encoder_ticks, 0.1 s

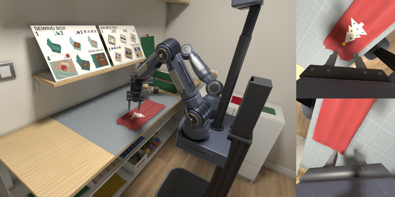R joints 1 53 19 71 -36 71 -94, 563 -127 112, -8 0 -100, 83 55 -7, 52. L joints -12 34 -5 102 -24 46 -29, 474 167 112, 4 -1 -100, -80 -60 -3, 52. Torso joints 555. Base. Camera -66 980 684, 43 -79 -45, -85 -52 9
2055,2653,2270,2858,1640,2860,980,52,1914,2435,1987,3212,1780,2571,1713,52,555,0,0,2048

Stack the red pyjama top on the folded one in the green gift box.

2046,2663,2285,2855,1628,2865,922,52,1872,2424,1962,3250,1785,2542,1821,52,555,0,0,2048
